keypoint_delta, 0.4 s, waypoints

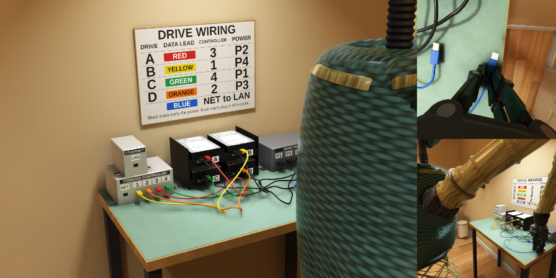R 417 600 1494, -1 100 5, 98 0 21, 18. Base. Camera 619, -1 30 95, 100 3 0

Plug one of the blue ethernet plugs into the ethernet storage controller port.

R500500500509501502492501499 B500500500
